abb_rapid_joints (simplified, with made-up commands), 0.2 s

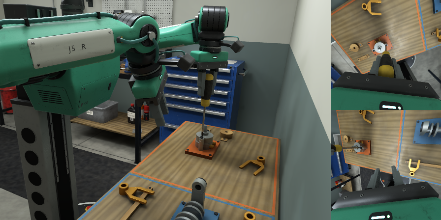R joints 102 72 -88 130 105 -73 55, 454 -240 195, 16 39 -91, 10 -92 -38, 32. L joints 102 15 -87 96 -77 95 -140, 529 -28 213, -1 0 -100, -67 -74 0, 29. Torso joints 602. Base. Camera 615 -777 398, -26 91 -32, 96 29 4
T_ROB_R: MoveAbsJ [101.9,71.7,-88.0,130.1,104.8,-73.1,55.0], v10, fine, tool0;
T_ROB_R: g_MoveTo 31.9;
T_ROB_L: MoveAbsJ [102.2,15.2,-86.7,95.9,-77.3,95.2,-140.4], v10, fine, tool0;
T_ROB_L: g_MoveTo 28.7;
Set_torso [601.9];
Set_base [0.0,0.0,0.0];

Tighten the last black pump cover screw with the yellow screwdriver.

T_ROB_R: MoveAbsJ [101.8,71.8,-88.1,130.2,104.6,-72.9,55.0], v10, fine, tool0;
T_ROB_L: MoveAbsJ [103.9,15.1,-88.4,95.6,-75.8,93.7,-117.4], v40, fine, tool0;
T_ROB_L: g_MoveTo 0.0;
Set_torso [603.6];
Set_base [0.0,0.1,0.0];
